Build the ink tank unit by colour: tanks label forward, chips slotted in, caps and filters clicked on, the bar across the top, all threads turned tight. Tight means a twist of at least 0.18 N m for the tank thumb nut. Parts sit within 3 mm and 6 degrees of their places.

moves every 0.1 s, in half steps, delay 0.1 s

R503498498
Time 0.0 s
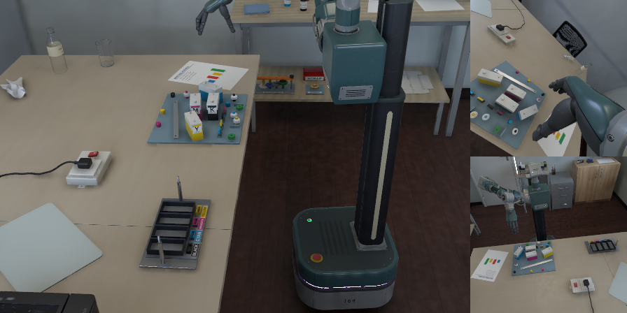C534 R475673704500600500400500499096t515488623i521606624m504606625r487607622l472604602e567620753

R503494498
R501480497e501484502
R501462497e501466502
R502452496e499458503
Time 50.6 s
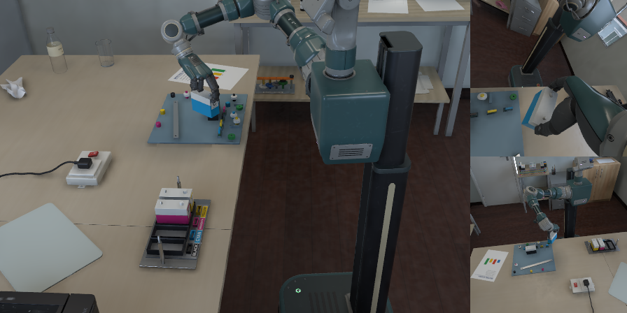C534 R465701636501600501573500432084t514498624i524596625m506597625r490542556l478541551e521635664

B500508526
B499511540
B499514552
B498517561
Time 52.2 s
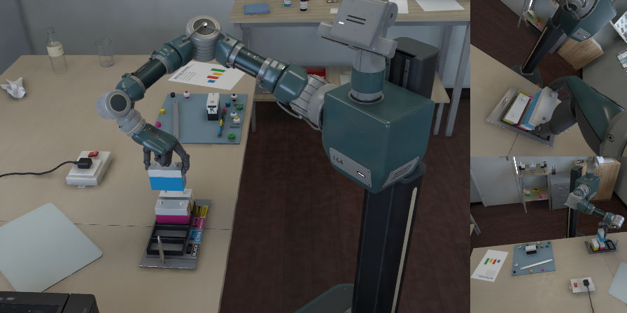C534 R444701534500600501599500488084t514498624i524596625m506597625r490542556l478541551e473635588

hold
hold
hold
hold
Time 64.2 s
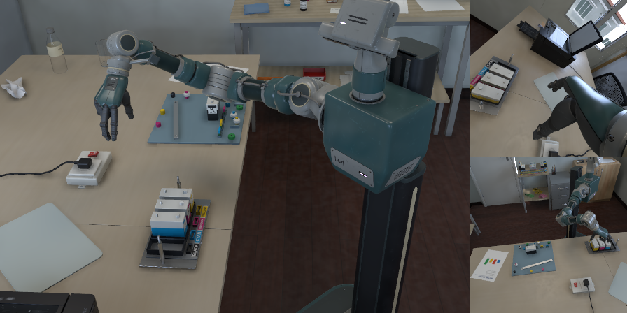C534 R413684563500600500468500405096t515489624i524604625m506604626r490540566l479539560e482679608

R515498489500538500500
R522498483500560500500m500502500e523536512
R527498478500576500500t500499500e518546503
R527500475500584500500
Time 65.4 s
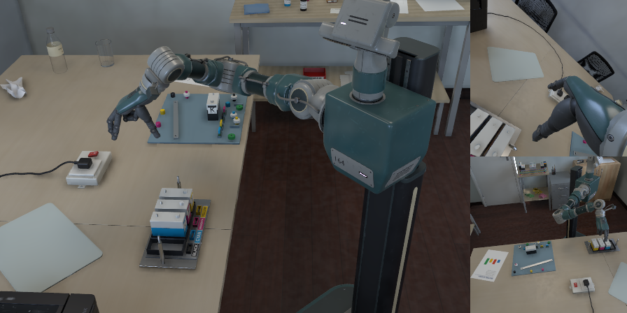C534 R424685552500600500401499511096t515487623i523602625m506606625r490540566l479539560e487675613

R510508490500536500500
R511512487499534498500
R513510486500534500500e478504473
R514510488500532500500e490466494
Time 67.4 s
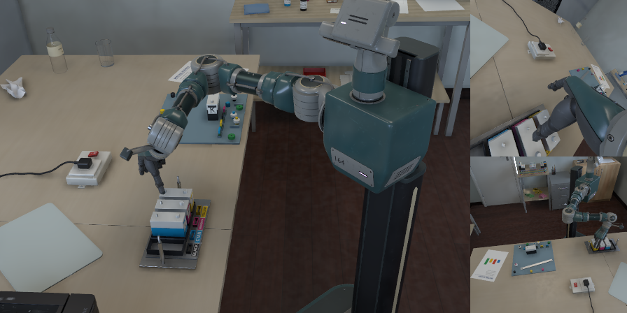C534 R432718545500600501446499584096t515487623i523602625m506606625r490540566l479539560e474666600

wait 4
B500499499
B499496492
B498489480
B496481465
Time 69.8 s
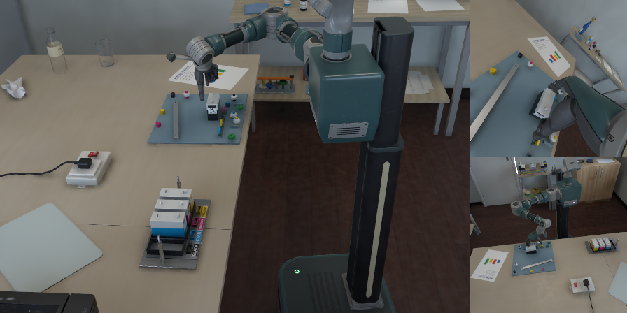C534 R461717675500600500505500600096t515487623i523602625m506606625r490540566l479539560e528666696

hold
hold
hold
hold
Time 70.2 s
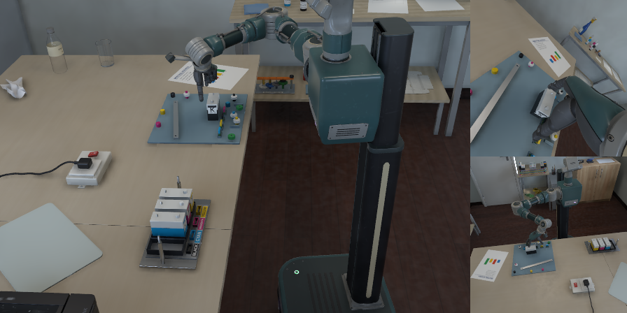C534 R461717674500600500504500600096t515487623i523602625m506606625r490540566l479539560e528666695

hold
R514498517
R528502537500502500500
R538516550
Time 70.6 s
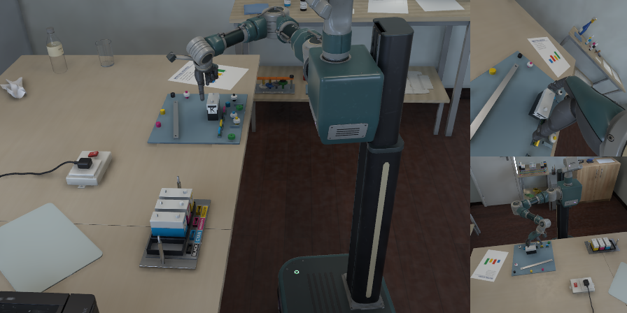C534 R462718677501600501505499600096t515487623i523602625m506606625r490540566l479539560e529666696

R536534546500502500500
R524540530
R510536513
R503520501
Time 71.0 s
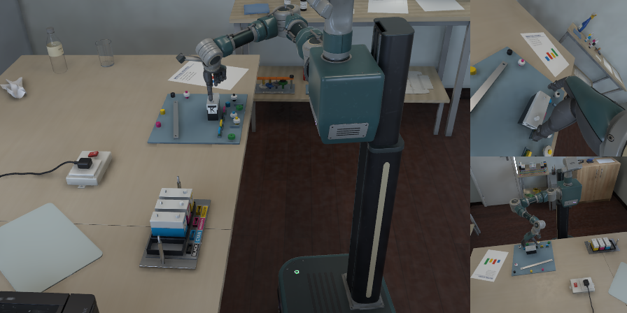C534 R469724686501600500506500600096t515487623i523602625m506606625r490540566l479539560e539666699

hold
hold
hold
R502508499
R502518499
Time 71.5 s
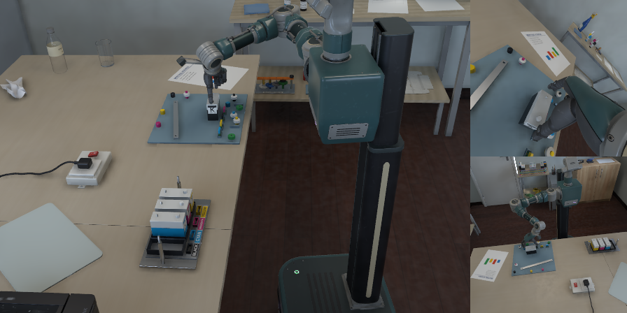C534 R468726686501600500506500600096t515487623i523602625m506606625r490540566l479539560e539666699

R502522499
R501522497t500503501i501499500m500497500
R501516497t500505501i501497500m500495500
R501510497i501498500
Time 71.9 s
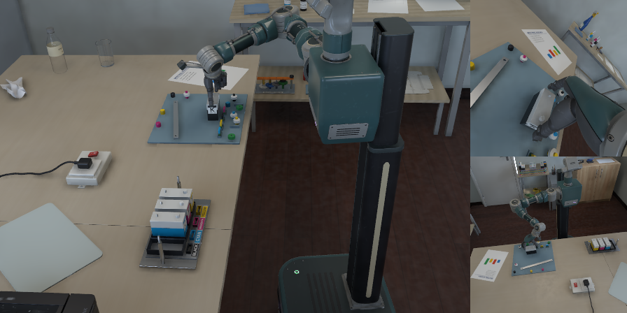C534 R468731686501600501506499600096t515488623i523601626m506606625r490540566l479539560e539667699

Rt500505501i500505499m500495500
Rt500506501m500495500
Rt500506500m500495500
Rt500501500m500495500
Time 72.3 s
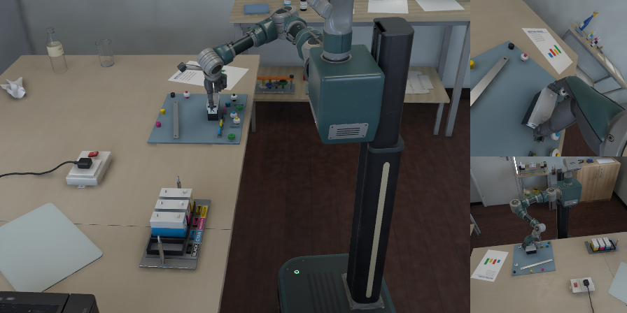C534 R468732686501600501506499600091t515494624i523601626m506599625r490540566l479539560e538667699

Rt500505501i500499500m500497500
Rt501517502i500493502m500491500r500500497l500500498
R502498499t501529502i500488503m500486500l501500497
R502494499t501531501i500488503m500485500r500500497
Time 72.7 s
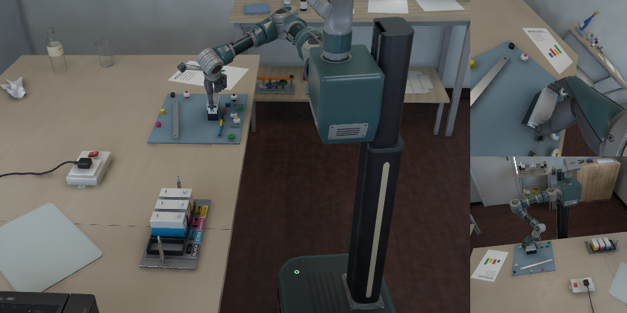C534 R468732686501600501506499600088t515496625i523600626m506598625r490540566l479539559e538667699

R501474497t501531500m500484499r500500497l501501497
R500450493502498499500i499488502r500500497
R498420471502494499500t501530500r500500497l500500498
R496402452501488502500r500500497l500500498
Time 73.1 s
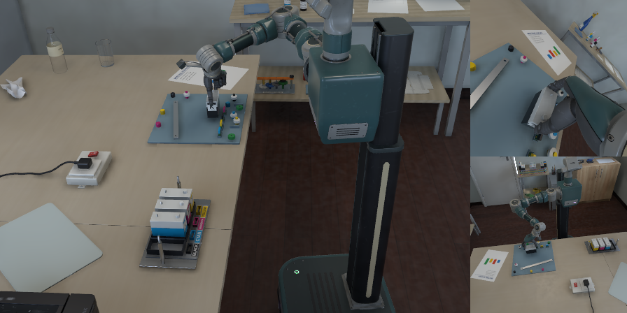C534 R468725685501600501505499600085t515498625i523599626m507598625r490540561l479540555e538666699

R493418439501486502500
R494444437500486500500r500501497l500501498
R493462435499484498500
R490464423500482500500
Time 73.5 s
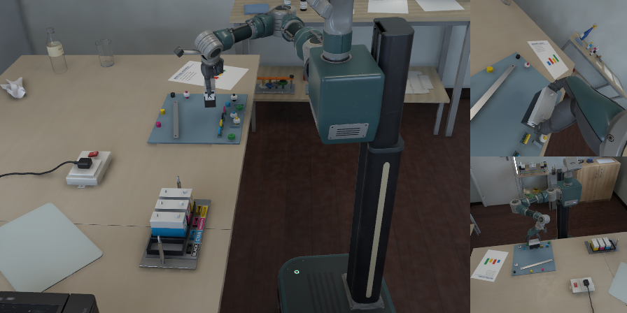C534 R466710673500600501495499600085t515498625i523599626m507598625r490541558l479540553e532665697

R488464399500476500500t500529500r499501499l500501499
R485466377500470500500e424434463
R485476368499468498500e418432453
R485484368500468500500i500489502r500501499e418424441
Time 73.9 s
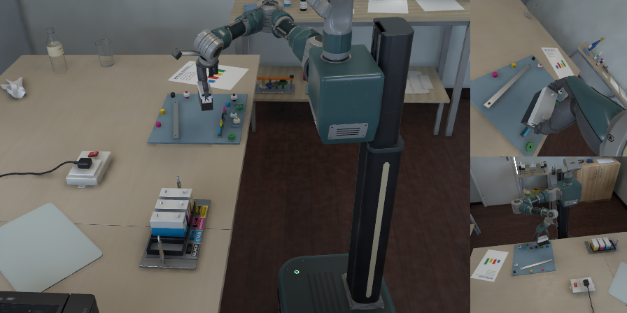C534 R463704651500600502476499597085t515498625i523599626m507598625r490542557l478541552e516653689

R485490368498468501500e422416427
R485494368497468499500e425420416
R485496368499468498500e427436408
R482498368500468500500e432446401
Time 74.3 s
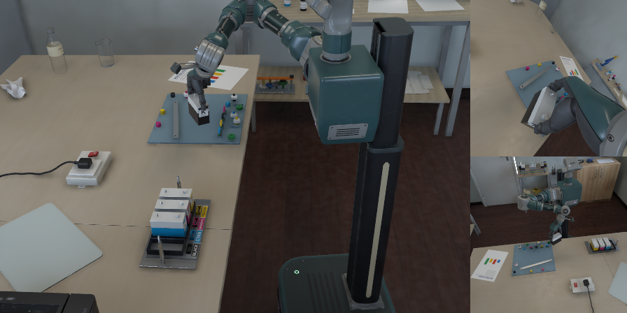C534 R459702623500600501454499589085t515498625i524599626m507598625r490542556l478542551e499637672

R482498368498468501500e439464401
R485498368498468501500e444482403
R485498368498466501500e450492404
R482498368498466501500e455498401
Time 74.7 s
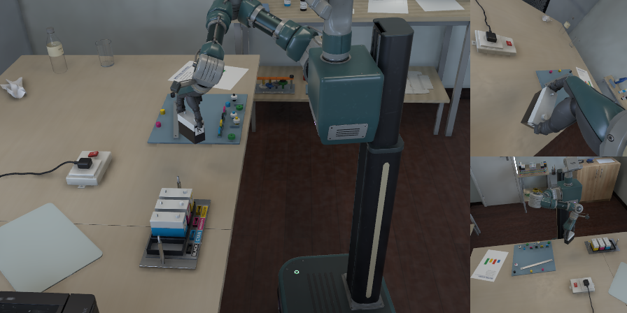C534 R455702599500600502437499578085t515498625i524599626m507598625r490542556l478542551e489631655

R482498368498468501500e461502400
R484498367498468501500e469504401
R484498367498468501500e472516403
R482496368498468501500e477524407
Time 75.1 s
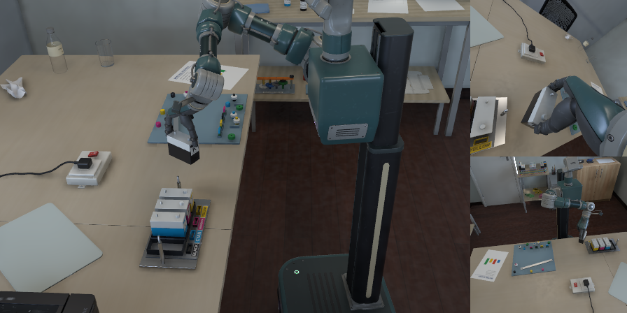C534 R451702567500600501419499558085t515498625i524599626m507598625r490542556l478542551e479632628

R482498368498466501500e483522406
R482498368498466501500e491518404
R482500368498468501500e495528406
R482504368499468503500e491564411
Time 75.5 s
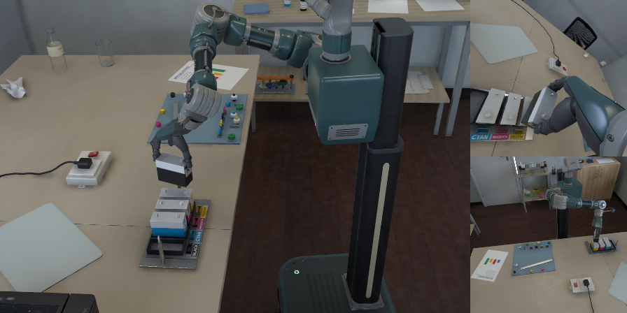C534 R447702543500600501408500540085t515498625i524599626m507598625r490542556l478542551e477635613

R481514370499468503500e489596416
R482530384498470501500e495608422
R486550407498476501500e504598434
R490564439498484501500e506584455
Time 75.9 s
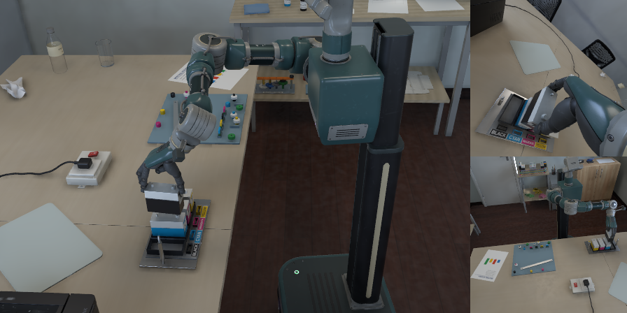C534 R443706516500600501402500518085t515498625i524599626m507598625r490542556l478542551e475651594

R496570472
R498566497e502560499
R499554503e502552499
R499536503e502538503
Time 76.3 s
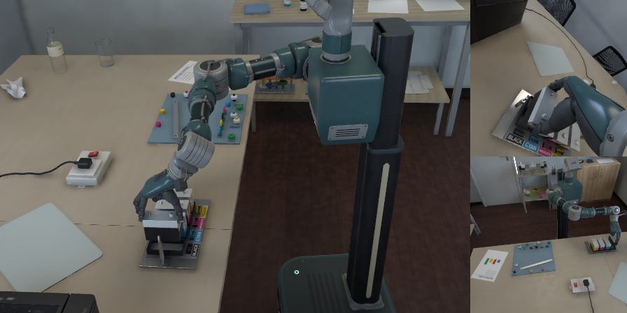C534 R442720507500600501401500511085t515498625i524599626m507598625r490542556l478542551e477666587

R501514502499500503500e501522502
Re499506503
hold
hold
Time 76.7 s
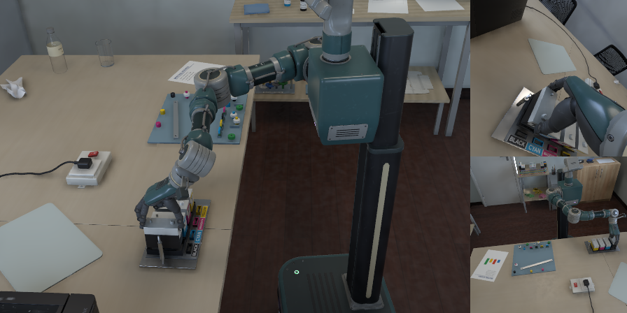C534 R442725507499600501401499511085t515498625i524599626m507598625r490542556l478542551e477671588

R503498501502500499500
R503500501506502499500
R504502500506502499500
R503506498
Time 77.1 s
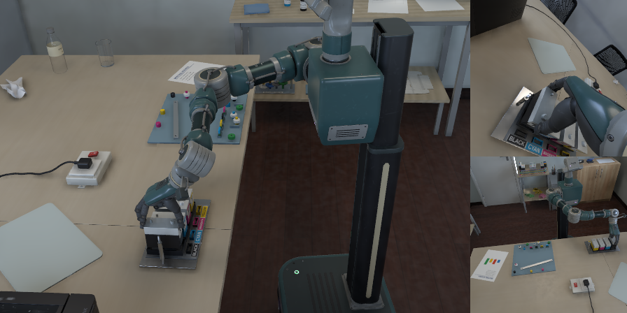C534 R442725507500600502401499512085t515498625i524599626m507598625r490542556l478542551e477671587

R501508502
R501508502
R501508502
R503510501
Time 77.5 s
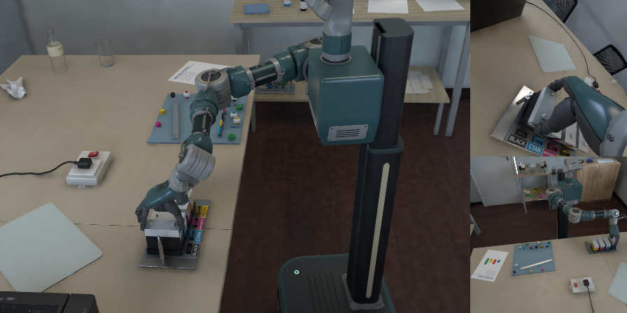C534 R442727507500600504401500512085t515498625i524599626m507598625r490542556l478542551e478672586

R503510501e502520496
R502510499e504526495
R500508500e503522498
R501508502
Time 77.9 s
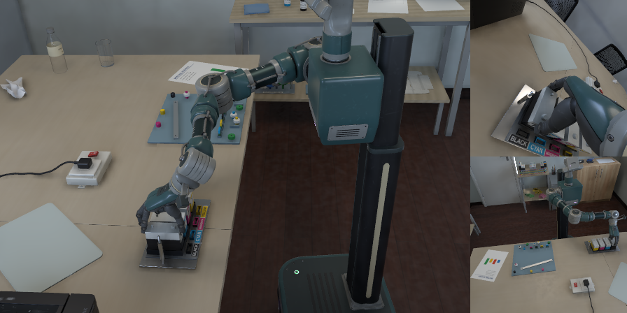C534 R442730507500600504401500512085t515498625i524599626m507598625r490542556l478542551e478676586

R502506503
R503504501
R503502501
Ri500490502m499483500l500500499
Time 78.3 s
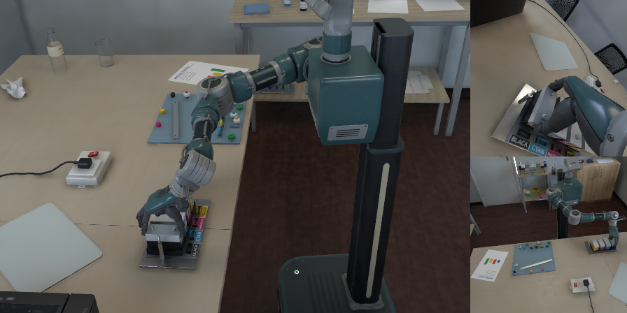C534 R442731507500600504401500512085t515499625i524599626m507598625r490542556l478542551e478677586

hold
hold
R503498501
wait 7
Rt500521501i500492502m500486500
Rt500507501i500497501m500495501
Rt500499500i500501500m500501500
Rt500499500m500501500
Rt500499501i500501500m500502500
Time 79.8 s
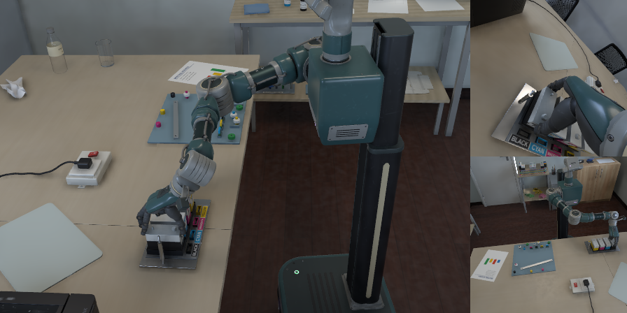C534 R442731507500600504401500512089t515497625i524601626m507600626r490543556l478542551e478677586

Rt500499500i500502499m500502500
Rt500499500m500502500
hold
R501496502i500500501
